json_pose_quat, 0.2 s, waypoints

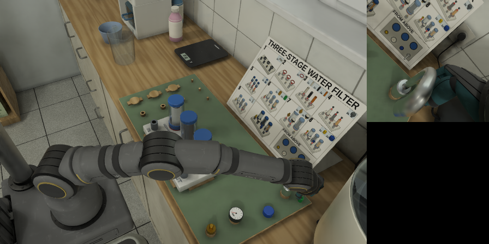R 642 -258 58, 0 0 -100, 100 0 0, 26, tips 12 20 105, 18 59 105, 3 58 105. Base. Camera 133 -490 822, 32 61 -72, 89 -46 -1
{"arm": {"position": [0.642, -0.258, 0.058], "rotation": [0.002, -0.707, -0.707, 0.000], "gripper": 0.026, "thumb": [0.012, 0.020, 0.105], "index": [0.018, 0.059, 0.105], "middle": [0.003, 0.058, 0.105]}, "base": [0.000, 0.000, 0.000]}

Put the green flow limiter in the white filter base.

{"arm": {"position": [0.642, -0.256, 0.042], "thumb": [0.012, 0.020, 0.104]}, "base": [0.000, -0.001, 0.000]}
